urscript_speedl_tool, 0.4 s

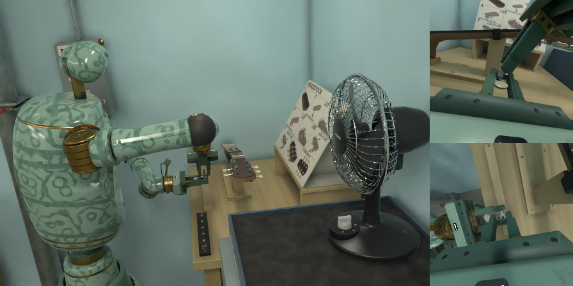R -95 611 1411, -3 93 36, 100 0 7, 22. L -95 643 1417, 100 -2 9, 9 0 -100, 24. Base. Camera 735, -3 33 94, 100 9 0

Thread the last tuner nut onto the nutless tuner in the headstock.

speedl(in_tool([-0.023, -0.002, -0.016, 0.00, 0.00, 0.00]), a=5) # right
rq_move(204) # right
speedl(in_tool([0.000, 0.000, 0.000, 0.00, 0.00, 0.00]), a=5) # left
rq_move(255) # left
set_base([0.000, 0.000, 0.000])
